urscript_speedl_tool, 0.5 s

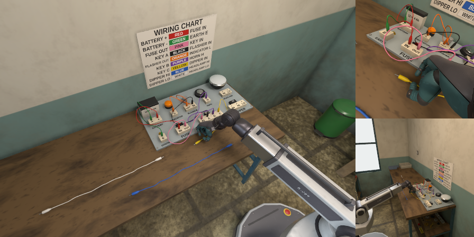R 108 819 551, -19 94 -29, -57 13 81, 5, tips 17 31 104, 18 65 105, 6 37 87, -9 31 78, -19 32 70. Base. Camera 841, -2 76 65, 100 3 0

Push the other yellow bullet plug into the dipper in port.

speedl(in_tool([0.022, 0.007, 0.074, -0.08, -0.01, -0.04]), a=5)
rq_move(243)
set_thumb([0.000, 0.000, 0.000])
set_index([0.000, 0.000, 0.000])
set_middle([0.000, 0.000, 0.000])
set_ring([0.000, 0.000, 0.000])
set_little([0.000, 0.000, 0.000])
set_base([0.000, 0.000, 0.000])
